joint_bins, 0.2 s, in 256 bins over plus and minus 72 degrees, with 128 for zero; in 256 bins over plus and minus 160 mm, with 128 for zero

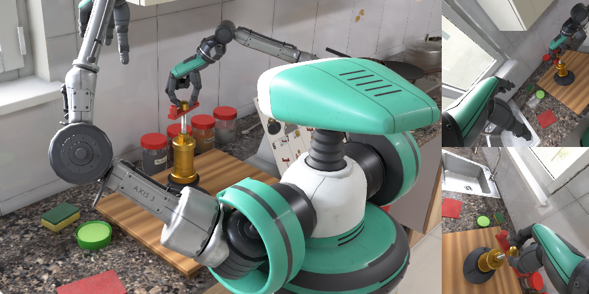R joints 109 45 -88 80 103 -70 -5, 571 -158 371, -1 0 -100, 74 68 -1, 19, tips 15 31 124, 23 64 125, 6 65 125, -10 40 63, -21 39 57. L joints 125 38 -55 81 91 -115 30, 402 181 633, 0 -1 -100, -96 29 0, 96, tips 15 12 123, 21 -106 124, 4 -106 125, -13 -107 122, -28 -104 102. Torso joints 340. Base. Camera -456 780 972, 61 -64 -47, -71 -70 4

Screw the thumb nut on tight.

139 127 116 140 105 126 185 11 128 128 128 128 127 128 128 127 128 128 128 127 128 128 127 128 128 128 128 128 128 128 255 128 128 128 128 128 128 128 128 128 128 128 128 128 128 128 128 128 128 128
